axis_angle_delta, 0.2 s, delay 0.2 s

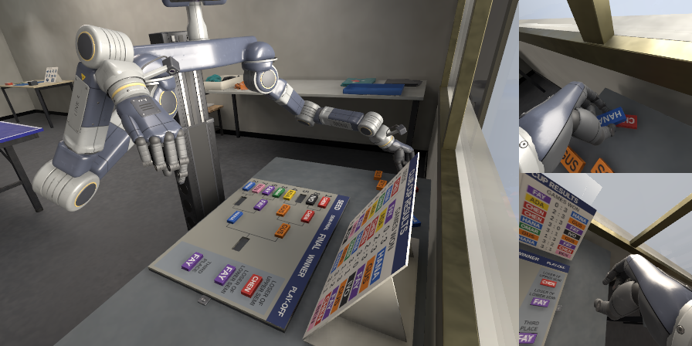R 400 -350 335, 0 0 -100, 100 -1 0, 17, tips 15 24 124, 15 69 125, 7 43 74, -10 40 66, -22 39 60. L 546 483 41, 35 -13 -93, -35 -94 0, 11, tips 15 -28 124, 16 -64 125, 6 -44 63, -10 -42 57, -22 -41 51. Base. Camera 838 -554 546, -65 62 -44, 71 70 -7

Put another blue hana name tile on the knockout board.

right position: 0.0 0.0 0.0; rotation: -0.09 -0.99 0.06 0.1; gripper: 1.7; thumb: 0.0 0.1 0.0; index: 0.1 -0.1 0.0; middle: 0.0 0.0 0.0; ring: 0.0 0.0 0.0; little: 0.0 0.0 0.0
left position: -2.2 -4.9 0.0; rotation: -0.01 -0.01 -1.00 30.3; gripper: 0.0; thumb: 0.1 -1.0 -0.3; index: 0.1 1.0 -0.3; middle: 0.0 0.0 0.0; ring: 0.0 -0.1 -0.1; little: 0.1 0.0 0.0
base: 0.0 0.0 0.0
